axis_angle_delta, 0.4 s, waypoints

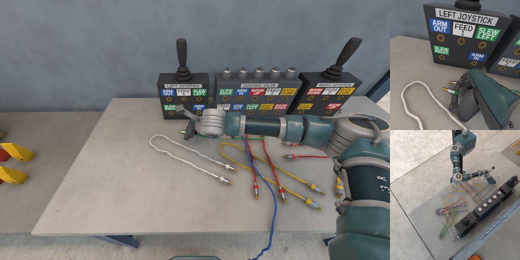R 552 36 39, 0 48 -88, 99 -14 -8, 2, tips 17 34 106, 18 59 108, 7 43 64, -9 41 57, -21 40 52. Base. Head 0 47. Camera 133 -3 520, 68 0 -73, 0 -100 0

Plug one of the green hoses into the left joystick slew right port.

position: 0.8 2.2 0.8; rotation: 0.06 0.19 -0.98 26.6; gripper: 0.0; thumb: 0.3 1.7 -1.0; index: 0.4 -1.7 -1.1; middle: 0.0 0.2 -0.1; ring: -0.1 0.2 -0.1; little: 0.0 0.1 -0.1
base: 0.0 0.0 0.0
